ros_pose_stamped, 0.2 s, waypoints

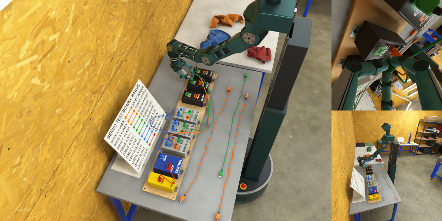R 422 -104 112, -74 11 -66, -67 -12 73, 9, tips 0 -5 145, 14 8 151, -15 8 150. Base. Camera 19 1257 1556, 25 -57 -78, -94 -34 -5
pose: {position: {x: 0.4219, y: -0.1038, z: 0.1120}, orientation: {x: 0.665, y: -0.623, z: -0.340, w: 0.233}}
gripper: {position: 0.0093}
thumb: {thumb_x: 0.0000, thumb_y: -0.0055, thumb_z: 0.1449}
index: {index_x: 0.0143, index_y: 0.0083, index_z: 0.1510}
middle: {middle_x: -0.0146, middle_y: 0.0084, middle_z: 0.1504}
base: {forward: 0.0000, left: 0.0000, turn_left: 0.000}

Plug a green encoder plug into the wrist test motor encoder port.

pose: {position: {x: 0.4227, y: -0.1043, z: 0.0974}, orientation: {x: 0.673, y: -0.622, z: -0.324, w: 0.236}}
gripper: {position: 0.0000}
thumb: {thumb_x: 0.0000, thumb_y: -0.0063, thumb_z: 0.1456}
index: {index_x: -0.0036, index_y: -0.0027, index_z: 0.1399}
middle: {middle_x: 0.0033, middle_y: -0.0015, middle_z: 0.1396}
base: {forward: 0.0002, left: 0.0000, turn_left: 0.000}
